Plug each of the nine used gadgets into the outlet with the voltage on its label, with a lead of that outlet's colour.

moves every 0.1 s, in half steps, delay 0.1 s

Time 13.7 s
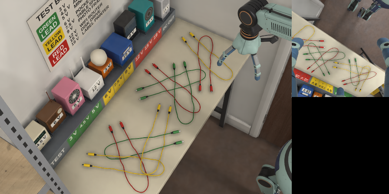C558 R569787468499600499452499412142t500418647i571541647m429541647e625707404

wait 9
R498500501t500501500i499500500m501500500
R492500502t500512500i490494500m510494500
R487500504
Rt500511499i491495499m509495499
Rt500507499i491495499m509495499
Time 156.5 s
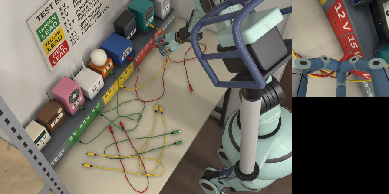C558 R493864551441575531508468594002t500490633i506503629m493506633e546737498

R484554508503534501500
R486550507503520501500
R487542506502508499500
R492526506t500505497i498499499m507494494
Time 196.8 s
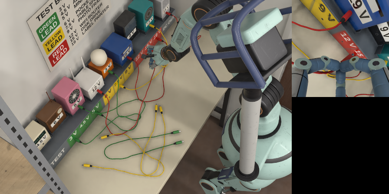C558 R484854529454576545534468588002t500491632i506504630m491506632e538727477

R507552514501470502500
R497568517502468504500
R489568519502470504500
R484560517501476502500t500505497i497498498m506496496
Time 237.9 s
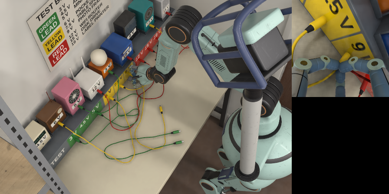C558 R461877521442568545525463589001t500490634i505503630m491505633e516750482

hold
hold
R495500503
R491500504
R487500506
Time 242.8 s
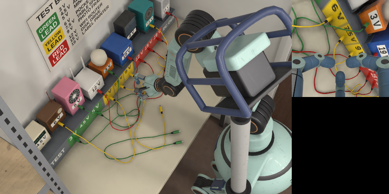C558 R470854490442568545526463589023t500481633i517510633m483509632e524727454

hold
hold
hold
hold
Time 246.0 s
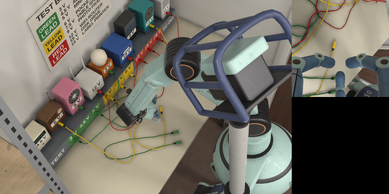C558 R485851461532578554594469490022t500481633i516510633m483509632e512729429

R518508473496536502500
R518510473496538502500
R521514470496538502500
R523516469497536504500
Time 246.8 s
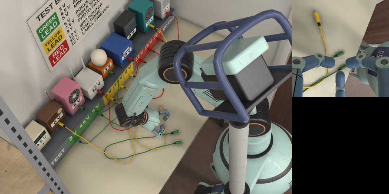C558 R495860446551581528576471442022t500481633i516510633m483509632e508733430

R513566489498516501500
R508554498498508501500
R504532500
hold
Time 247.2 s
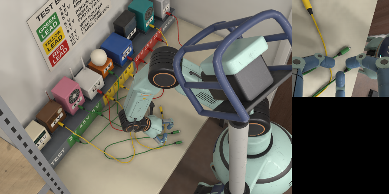C558 R498873444554581521570471435022t500481633i516510633m483509632e500742431

hold
hold
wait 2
R499500503
R497500504
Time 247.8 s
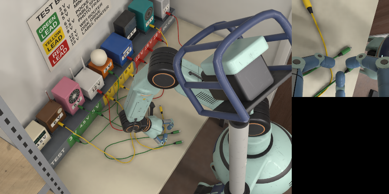C558 R498873444554582521570471435022t500481633i516510633m483509632e500743432

hold
hold
hold
R515510504
R528520509
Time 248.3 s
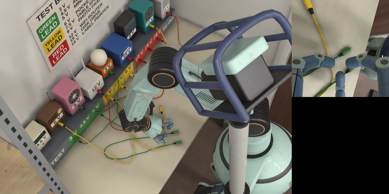C558 R498873445554582521570471435022t500481633i516510633m483509632e499743432

R532524511500498500500
R529524510
R519526507
R506528504
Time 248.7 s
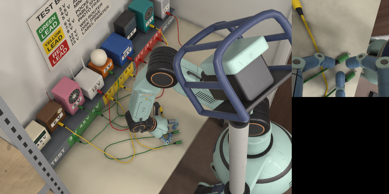C558 R504878447554582522571471436022t500481633i516510633m483509632e498745434

R503522501
R502512499
R502510499
Rt500504501i496497500m503498501
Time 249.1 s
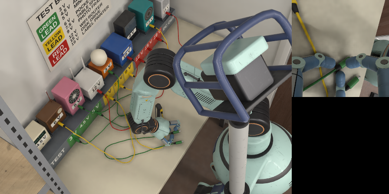C558 R505882447553582522571472435022t500481632i516510633m484510632e496747434

hold
R502510499499498498500t500505501i496497500
Rt500505500i496497500m504496500
Rt500500499i496498500m504496500
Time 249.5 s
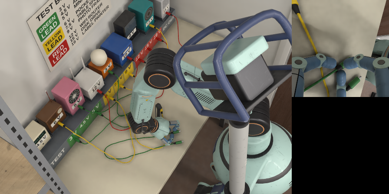C558 R505882448552582522571472435016t500484633i513507633m487510633e497747434

Ri495498500m504496500
Rt500502499i498500499m501498499
R504508498t500505498i495499497m504497496
R504506498i494499496m504497496
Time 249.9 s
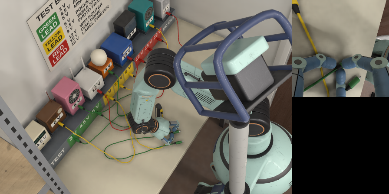C558 R505882447552582522571472435012t500483632i512505633m489507633e497747434

R504498498
R502486499i496499498
R502476499t500502499i498499499
R502472499t500502500m503498499
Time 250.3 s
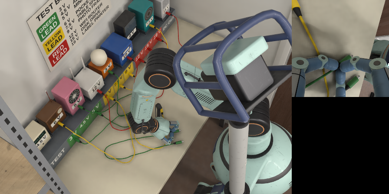C558 R505881447553582522571472436005t500487631i507504630m491505631e497746434

R500466500t500501500i500500501m501499500
R500464500
R500476500t500501500
hold
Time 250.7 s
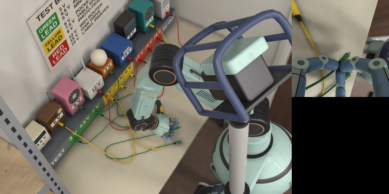C558 R505874447553582522571471436004t500488631i507504630m491505631e501741434

Ri499499500
Rt500502499m502499499
R496496500500498500500
R480480496501486497500
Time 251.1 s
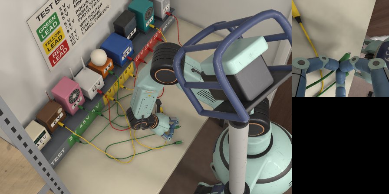C558 R505873447553582522571471436003t500488632i506503631m491505631e502740434

R463462491501472497500i499500500m502498499
R455456490503466496500t500501500
R454460491503464496500
R452466492503464496500
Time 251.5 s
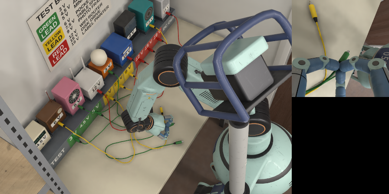C558 R498866446550581532581470449002t500489631i506503631m492505631e504737429

R451472495503464496500t500502500
R449476495503462496500m502499499
R449482495504462498500i498499499
R449486495504464498500m503498498
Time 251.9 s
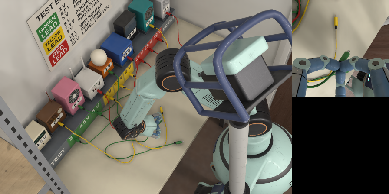C558 R487859445541579546591469473002t500490632i506503631m492505632e505735423

R450490497504464498500
R450494497504464498500t500502499i497499499m504497498
R450496497505462497500t500503498i497498498m505497497
R453496498504462500500i496498498
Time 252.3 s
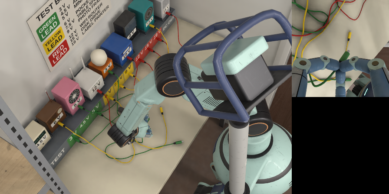C558 R476857445528577557595468498002t500490632i506503631m492505632e505736419

R453496498504462500500
R453494498504464500500t500504497i495498497m506496496
R451494499504464500500t500504498i496498498m505497497
R451494499504462500500
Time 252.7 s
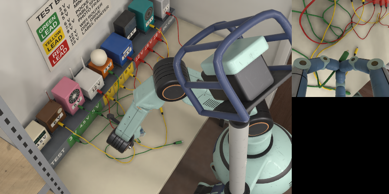C558 R464856445511575565591466523001t500490632i505503631m492505632e504737416

R453496500504462500500
R453496500503462501500t500505497i495498497m506496496
R453496500504464503500t500504497i496498497
R453494500504464503500
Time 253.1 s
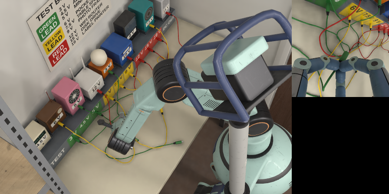C558 R452854445490573568580465549001t500490633i505503631m492505633e504736415

R451494499505462502500t500505497i495497497m507496495
R449496500505462502500t500506496i494497496m508495494
R452500501504464503500
R451504504502464504500
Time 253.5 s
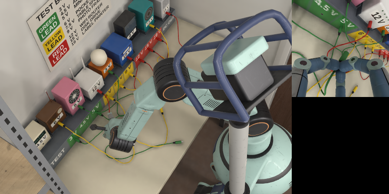C558 R442853445473570566566464566001t500490633i505503631m492505633e504736416

R449510504502462504500
R452520505504462503500
R455530508504462503500
R463544511502462504500
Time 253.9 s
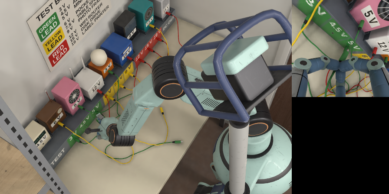C558 R430856446455568557546463581001t500490633i505503631m492505633e502738419

R470552512502464504500
R476560514502464504500
R483562515500466504500
R486556513500478504500t500504497i495497497m506496496
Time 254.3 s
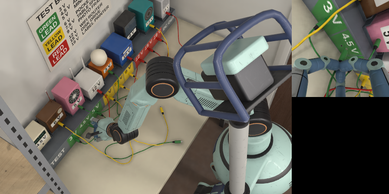C558 R423866448439566544523462589000t500491633i505503631m493505632e496746425

R489546510t500505496i494497496
R493528503t500505497
Rt500503498i497499498m504497497
R501500502i497499499m503498498
